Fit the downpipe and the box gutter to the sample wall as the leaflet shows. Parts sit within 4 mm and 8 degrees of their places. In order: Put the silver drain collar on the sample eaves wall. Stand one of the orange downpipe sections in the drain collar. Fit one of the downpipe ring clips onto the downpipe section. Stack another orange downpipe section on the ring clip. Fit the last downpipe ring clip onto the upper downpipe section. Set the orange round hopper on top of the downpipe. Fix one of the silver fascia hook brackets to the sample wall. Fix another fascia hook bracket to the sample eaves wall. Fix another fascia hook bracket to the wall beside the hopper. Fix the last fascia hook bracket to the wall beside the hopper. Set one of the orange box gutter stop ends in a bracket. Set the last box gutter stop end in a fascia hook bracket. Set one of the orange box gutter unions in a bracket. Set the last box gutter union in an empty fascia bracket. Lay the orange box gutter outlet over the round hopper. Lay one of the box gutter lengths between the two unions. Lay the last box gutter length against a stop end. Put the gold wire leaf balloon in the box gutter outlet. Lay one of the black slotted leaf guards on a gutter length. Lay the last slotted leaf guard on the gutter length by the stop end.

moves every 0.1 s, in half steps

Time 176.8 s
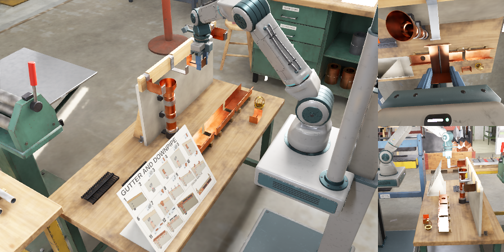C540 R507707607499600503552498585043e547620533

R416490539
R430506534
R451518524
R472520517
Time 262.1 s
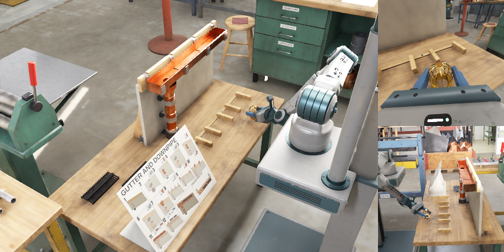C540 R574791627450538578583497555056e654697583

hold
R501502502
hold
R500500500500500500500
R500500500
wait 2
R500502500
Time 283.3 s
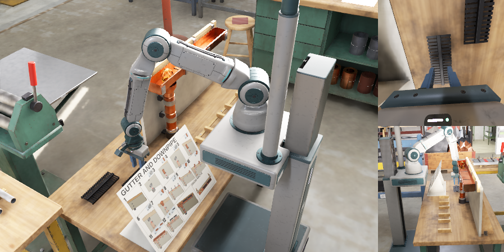C540 R436788529499600501415499553032e470649539

hold
hold
hold
hold
R500514500
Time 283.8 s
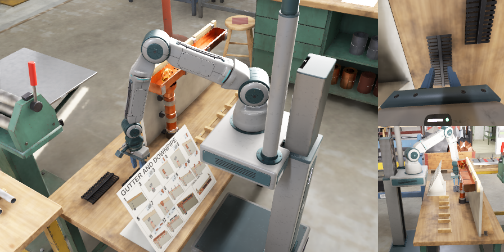C540 R436789529499600501415499553032e469649538

R498528501
R498542501
R498544501
R502538499
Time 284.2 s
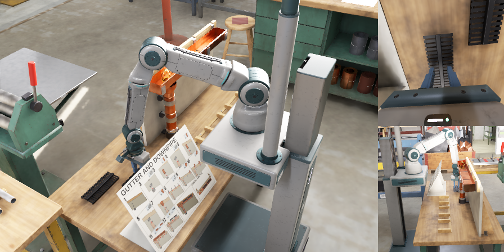C540 R436797530499600501415499553032e467655538

R500528500
R500514500
hold
R500500500
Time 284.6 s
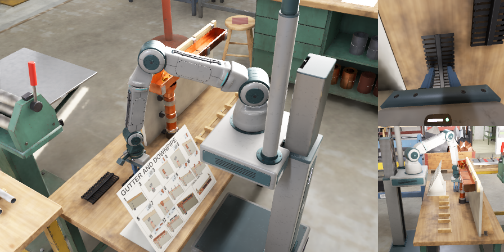C540 R436799529499600501415499553032e466658537

R500500500500500500468
hold
hold
hold
R502494499
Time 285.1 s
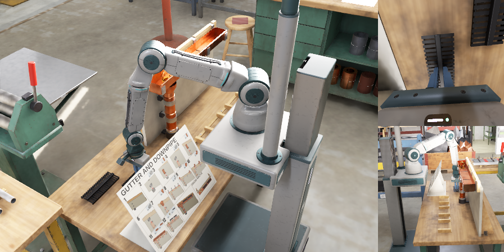C540 R436800529499600501415499553011e466659537

R502484499
R500472500
R500462500
R500462500
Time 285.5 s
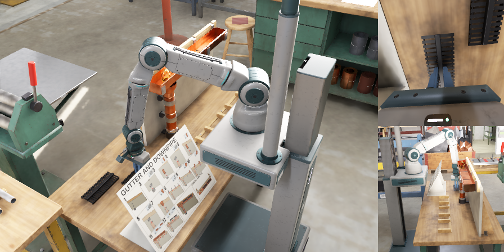C540 R436795529499600501415499553011e467654537

R500466500
R500478500
hold
R501498502
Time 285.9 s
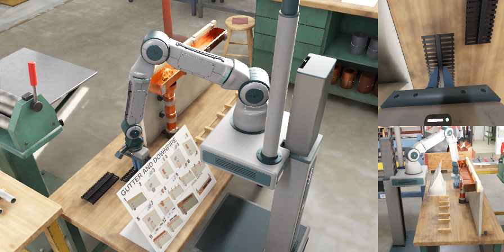C540 R436790529499600501415499553011e469650538

hold
hold
hold
R502480499
R506456498
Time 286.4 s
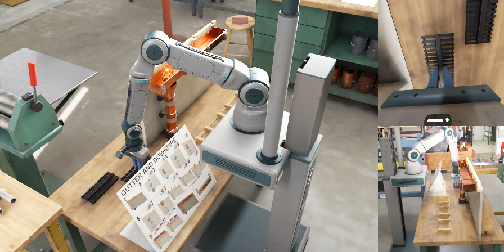C540 R436789529499600501415499553011e469649538

R514430497
R523416498
R535404502
R544398509
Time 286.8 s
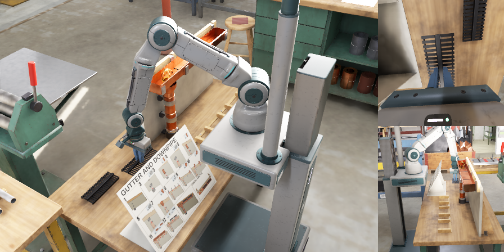C540 R439776529499600501415498553011e478635540

R553400521
R556404531
R560412542
R561416550
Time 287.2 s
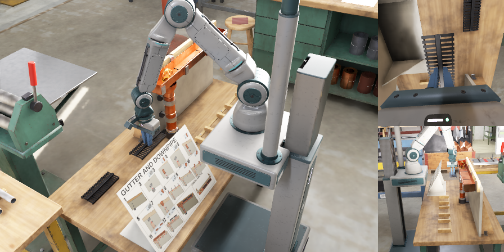C540 R452754534498600501415498553011e494618545

R560420559
R558424564
R558430570502500499500
R558432572
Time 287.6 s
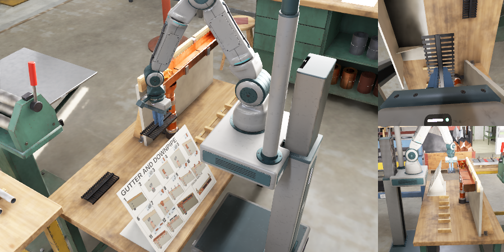C540 R464738547499600501415498553011e513607551

R558434577
R555436580
R554440583
R554442583
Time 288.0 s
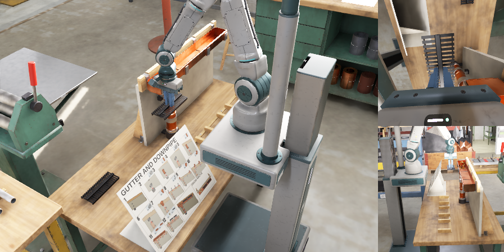C540 R475725562499600501415498553011e531599550

R554444584
R553444585
R551444588
R551446588
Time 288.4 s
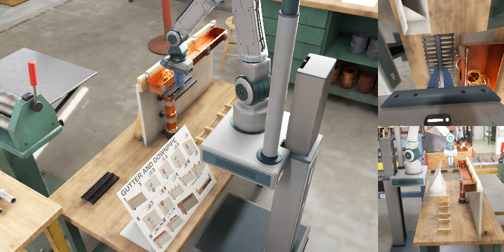C540 R486714579499600501415498553011e542596545

R550448590
R549450593502498499500
R547450594
R545452594
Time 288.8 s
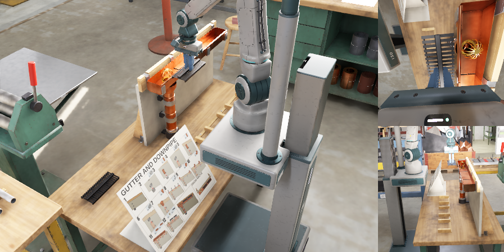C540 R497704597499600501415498553011e547595544

R542454597
R539458601
R532462603
R522470607
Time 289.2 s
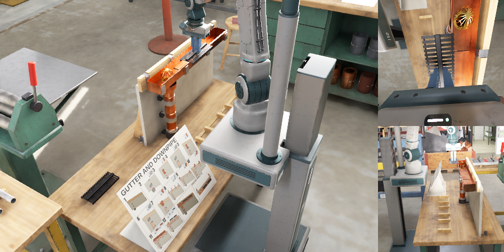C540 R505695617499600502415499553011e547596550

R501490606
R482510602
R467532578501500502500
R463546550
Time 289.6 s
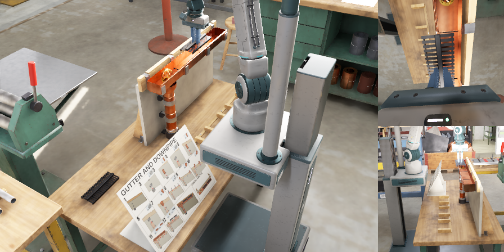C540 R503695637500600501415499553011e543602566

R467544525
R477532513
R489516506
hold
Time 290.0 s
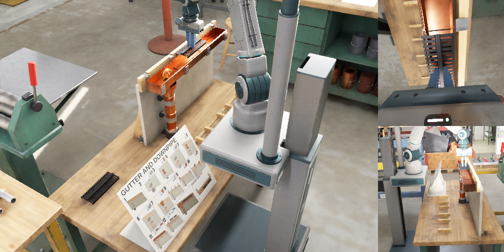C540 R499702641499600502415498553011e540605573

hold
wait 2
R500500500
R498502501
R498504501501500502500
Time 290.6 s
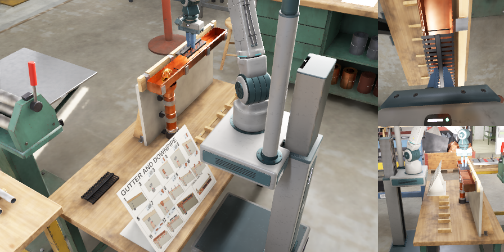C540 R498703641499600502415498553011e540605573

R498506501504500505500
R498508501505500507500
R498508501505500507500
R496508501502500506500
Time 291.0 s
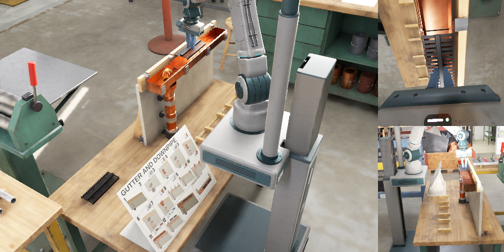C540 R498704641495600504415494552011e541605572

R496506501501500504500
R498506501501500504500
R500508500
R502508499
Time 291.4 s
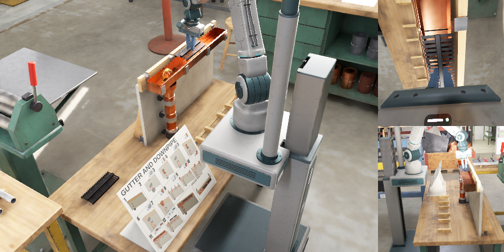C540 R498706641492600505415491552011e541605572

R502508499
R504506499
R504504499499500498500
R502502499499500496500
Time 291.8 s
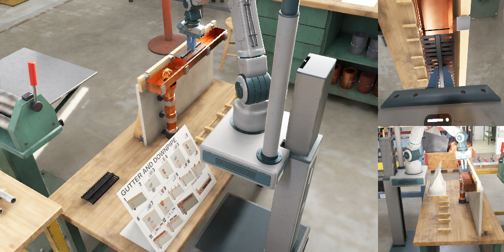C540 R498707641493600505415491552011e541605573

R498504501498500494500
R498506501497500492500
R498508501495500493500
R500510500496500495500
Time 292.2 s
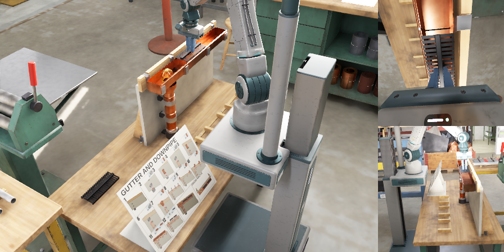C540 R498708641498600503415497553011e539606574

R498510501497500497500
R500506500499500496500
R498504501
R500504500
hold
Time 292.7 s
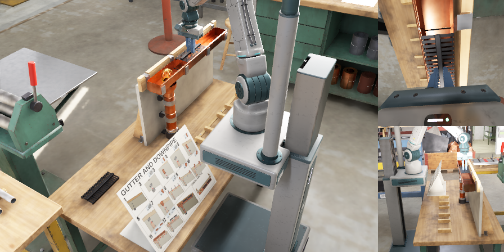C540 R498709641499600501415498553011e538607576

hold
R500500500500500500500
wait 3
R500500500500500500514
hold
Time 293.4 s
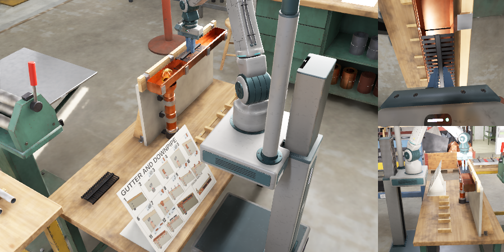C540 R498709641499600501415498553024e538607576

hold
hold
R500492500
R500470500
R495446493
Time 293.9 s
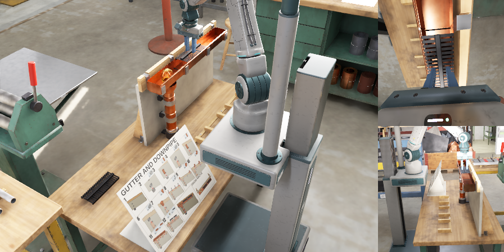C540 R498707641499600501415498553025e539606575

R483428476500504500500
R464426454500510500507
R443442427500518500500
R430462408499526498500
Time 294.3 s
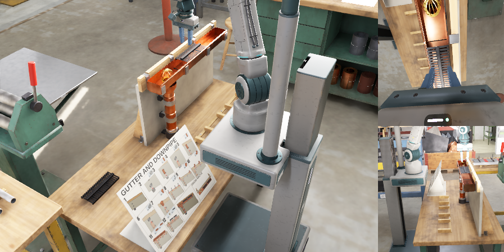C540 R491694633498600502419498558032e539602566

R423480400499536498500
R422488399500546500500
R425494400498556501500
R426494402498562501500
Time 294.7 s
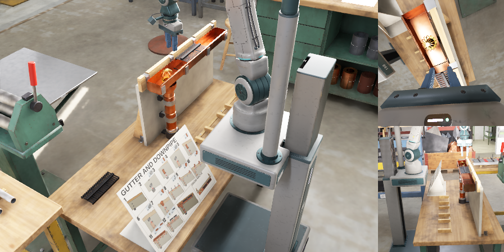C540 R476690613499600502440498580032e536600557

R425498406498564501500
R425500406500564500500
R427502405500564500500
R428506407498564501500
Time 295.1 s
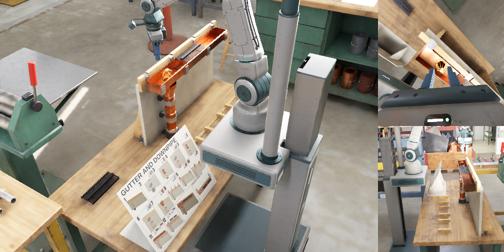C540 R460690594499600502480498598032e531600552

R428510407498564501500
R428516407498564501500
R428522407498564501500
R431530410498564501500
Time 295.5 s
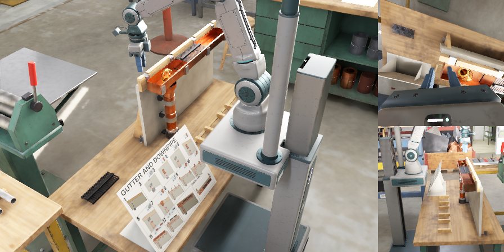C540 R447693578499600502518499598032e523602549

R432538412500564500500
R432546414500564500500
R436554417498564501500
R439562422498564501500
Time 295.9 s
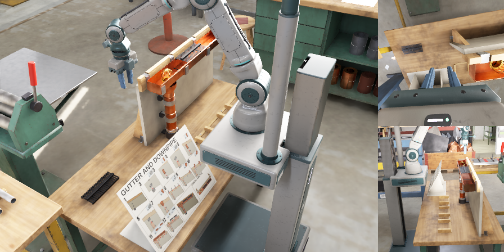C540 R432702558500600501563499578032e510607546

R443570425500564500500
R444576429501562502500
R447582432501562502500
R451586437499564503500
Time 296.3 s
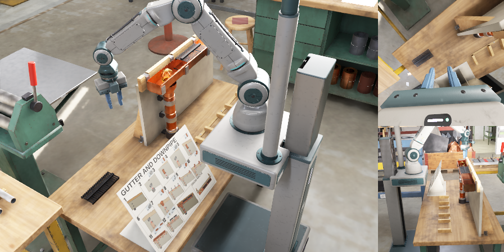C540 R420717544500600501590500544032e496615539

R455592440498564501500
R456594444500564500500
R457596447501564502500
R460598449501564502500
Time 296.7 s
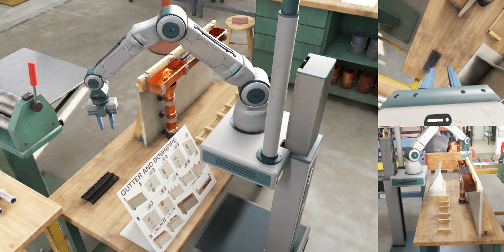C540 R412733534500600501600500507032e483628531

R462604450499562503500
R463608452500556500500e446584462
R464612454501550502500
R465614455501540502500
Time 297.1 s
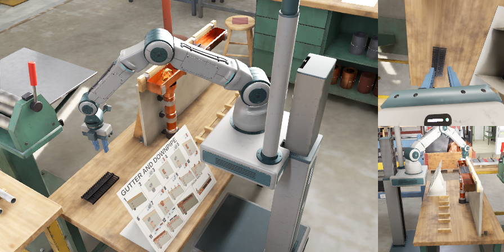C540 R404754524500600501594500466032e472644522

R468616459499530503500
R472610465498520501500
R477600472501512502500
R484582480
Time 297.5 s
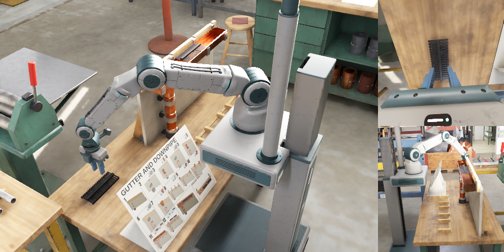C540 R397779515499600501585501448032e465665517

R491560488
R495536498498500501500
R498516501
hold
